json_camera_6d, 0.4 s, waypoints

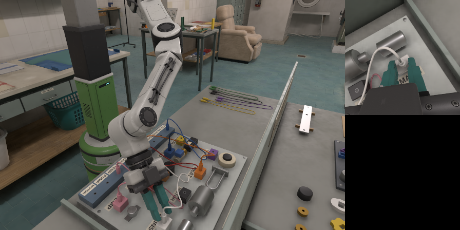R -28 239 533, 39 92 -5, -79 31 -53, 21. Base. Camera 535, -1 -86 -50
{"arm": {"position": [-0.028, 0.239, 0.533], "rotation": [0.469, -0.247, -0.848, -0.791, 0.308, -0.528], "gripper": 0.021}, "base": [0.000, 0.000, 0.000]}

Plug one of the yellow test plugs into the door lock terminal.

{"arm": {"position": [-0.028, 0.239, 0.534], "rotation": [0.463, -0.243, -0.852, -0.794, 0.313, -0.521], "gripper": 0.022}, "base": [0.000, 0.000, 0.000]}
